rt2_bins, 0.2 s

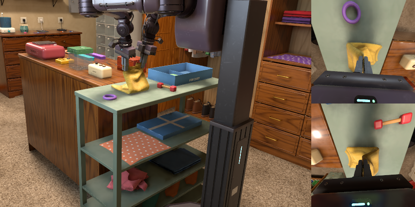R 493 -48 1032, 15 13 -98, -99 0 -15, 4. L 493 71 1032, 15 -14 -98, 99 0 15, 4. Base. Camera -659 1026 1362, 66 -68 -33, -71 -71 5

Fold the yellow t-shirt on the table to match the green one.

0 145 127 121 129 140 128 250 144 128 120 128 140 128 249 128 128 128
